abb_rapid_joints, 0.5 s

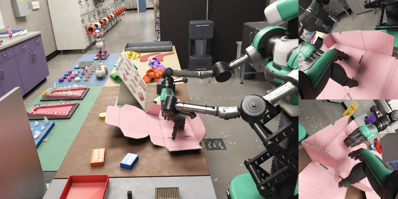R joints 59 11 -29 55 65 -85 -81, 609 -82 836, 15 2 -99, -11 99 0, 95, tips 15 -8 124, 21 102 125, 4 102 125, -13 102 122, -28 100 104. L joints 64 15 -45 49 82 -90 -100, 574 83 816, 12 -7 -99, 47 88 -1, 91, tips 17 5 124, 21 -100 126, 4 -102 125, -13 -102 122, -28 -101 104. Torso joints 242. Base. Camera 663 1177 1476, 4 -92 -40, -100 -2 -5
T_ROB_R: MoveAbsJ [58.8,11.3,-28.7,55.2,64.5,-85.3,-81.5], vmax, fine, tool0;
T_ROB_R: g_MoveTo 95.2;
T_ROB_R: Set_thumb [15.3,-8.1,124.0];
T_ROB_R: Set_index [20.9,102.0,125.4];
T_ROB_R: Set_middle [4.2,102.1,125.4];
T_ROB_R: Set_ring [-12.7,102.4,121.6];
T_ROB_R: Set_little [-27.7,100.3,104.5];
T_ROB_L: MoveAbsJ [64.4,14.7,-44.7,48.8,81.5,-90.2,-99.9], vmax, fine, tool0;
T_ROB_L: g_MoveTo 91.1;
T_ROB_L: Set_thumb [16.7,5.1,123.8];
T_ROB_L: Set_index [20.9,-100.3,126.0];
T_ROB_L: Set_middle [4.1,-101.6,125.3];
T_ROB_L: Set_ring [-12.5,-101.9,121.9];
T_ROB_L: Set_little [-27.7,-101.1,104.0];
Set_torso [241.9];
Set_base [0.0,0.0,0.0];

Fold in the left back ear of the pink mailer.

T_ROB_R: MoveAbsJ [59.1,9.8,-29.0,49.4,64.2,-82.3,-85.5], vmax, fine, tool0;
T_ROB_R: g_MoveTo 94.7;
T_ROB_R: Set_thumb [15.3,-8.1,123.9];
T_ROB_R: Set_index [20.9,102.0,125.7];
T_ROB_R: Set_ring [-12.7,102.1,121.1];
T_ROB_R: Set_little [-28.0,101.9,103.6];
T_ROB_L: MoveAbsJ [64.6,14.1,-45.2,47.4,80.9,-89.6,-100.3], vmax, fine, tool0;
T_ROB_L: g_MoveTo 90.3;
T_ROB_L: Set_thumb [18.4,3.9,124.6];
T_ROB_L: Set_index [21.7,-101.8,124.8];
T_ROB_L: Set_middle [3.3,-101.0,126.1];
T_ROB_L: Set_ring [-12.5,-101.2,122.0];
T_ROB_L: Set_little [-27.6,-101.3,104.0];
